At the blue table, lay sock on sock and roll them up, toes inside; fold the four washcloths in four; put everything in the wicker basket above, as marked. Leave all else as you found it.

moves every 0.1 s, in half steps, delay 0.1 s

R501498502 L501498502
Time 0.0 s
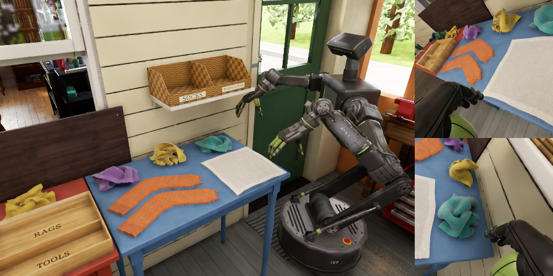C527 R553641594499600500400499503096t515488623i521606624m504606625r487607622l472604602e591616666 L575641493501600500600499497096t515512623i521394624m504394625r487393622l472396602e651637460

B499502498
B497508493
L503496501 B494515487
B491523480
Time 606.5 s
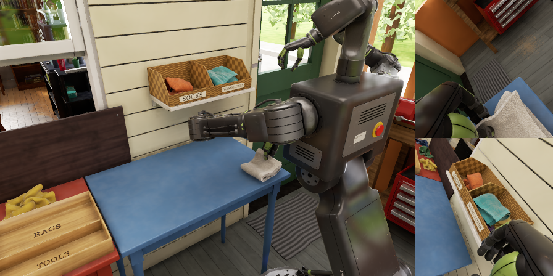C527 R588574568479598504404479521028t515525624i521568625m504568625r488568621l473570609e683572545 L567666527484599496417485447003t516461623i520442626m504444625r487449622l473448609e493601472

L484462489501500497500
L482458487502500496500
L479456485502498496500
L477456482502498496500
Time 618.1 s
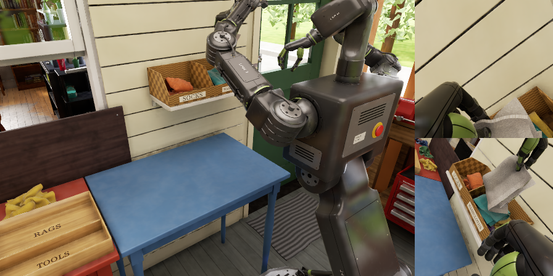C527 R589574568479598504404479521028t515525624i521568625m504568625r488568621l473570609e683572545 L522543579483593534550538422001t510459623i517443626m505443627r487449622l473449609e510538480

L529496448496508500500
L528500444496510500500
L527500442496512500500
L526500443496512500500e476494477
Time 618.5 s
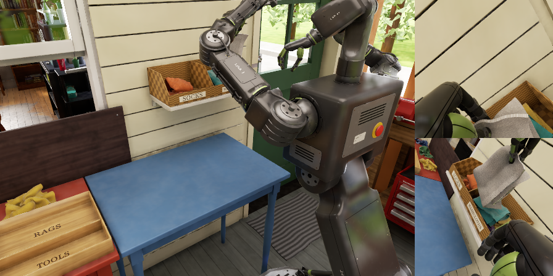C527 R588574568479598504404479521028t515525624i521568625m504568625r488568621l473570609e683572545 L528542568484593532545536418001t511459623i517443626m505443627r487449622l473449609e505537476

L525502446496514500500e476494477
L522504448496518500500
L518508453494524499500
L516516454494526499500t508471486
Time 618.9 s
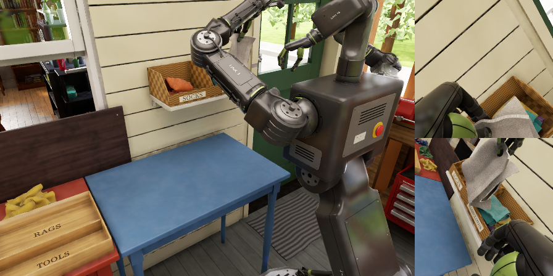C527 R589574567479598504404479521028t515525624i521568625m504568625r488568621l473570609e683572545 L534543557487594531534534412001t511459623i517443626m505443627r487449622l473449609e499536470

L514520455494526499500
L514524455496526498500
L514528458497526499500
L512530459497526499500m500511494l500501500
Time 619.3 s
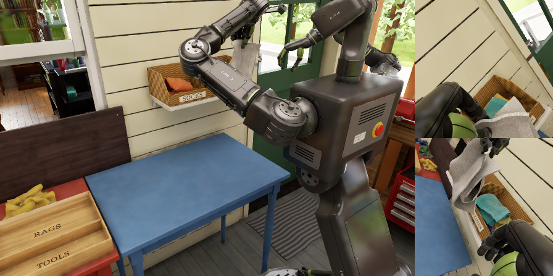C527 R588574568479598504404479521028t515525624i521568625m504568625r488568621l473570609e683572545 L538549548494595530516531406001t512459623i517443626m505443627r487449622l473449609e491541466

L509528466494524499500
L505516478497516499500
hold
L500498496
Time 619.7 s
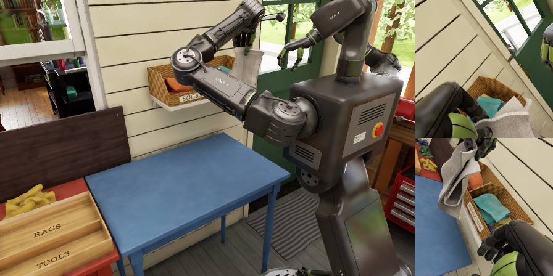C527 R588574567479598504404479520028t515525624i521568625m504568625r488568621l473570609e683572545 L540554542499596529503529404001t512459623i517443626m504444626r487450622l473450609e486547462

hold
hold
L498498497
L499504491500504500500
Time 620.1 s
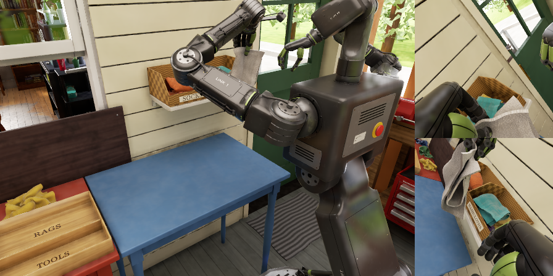C527 R589574568479598504404479521028t515525624i521568625m504568625r488568621l473570609e683572545 L540554542499596529503529404001t512459623i517443626m504444626r487450622l473450609e485547462

L503518482497514499500
L504528473496522500500
L504534469497526499500e477528479
L504538469497526499500
